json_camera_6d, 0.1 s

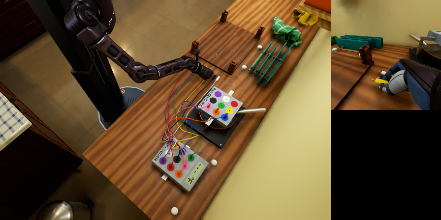R 264 -220 1129, 42 -9 90, 77 56 -30, 2, tips 13 29 104, 13 50 106, 5 37 55, -8 35 50, -18 34 45. Base. Camera 942, -2 -46 -89
{"arm": {"position": [0.264, -0.220, 1.129], "rotation": [0.483, -0.820, -0.307, 0.767, 0.565, -0.304], "gripper": 0.002, "thumb": [0.013, 0.029, 0.104], "index": [0.013, 0.050, 0.106], "middle": [0.005, 0.037, 0.055], "ring": [-0.008, 0.035, 0.050], "little": [-0.018, 0.034, 0.045]}, "base": [0.000, 0.000, 0.000]}

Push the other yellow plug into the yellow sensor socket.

{"arm": {"position": [0.265, -0.221, 1.106], "rotation": [0.473, -0.838, -0.272, 0.778, 0.543, -0.317], "gripper": 0.000, "thumb": [0.014, 0.035, 0.103], "index": [0.014, 0.045, 0.104], "middle": [0.005, 0.037, 0.055], "ring": [-0.008, 0.035, 0.050], "little": [-0.017, 0.034, 0.045]}, "base": [0.000, 0.000, 0.000]}
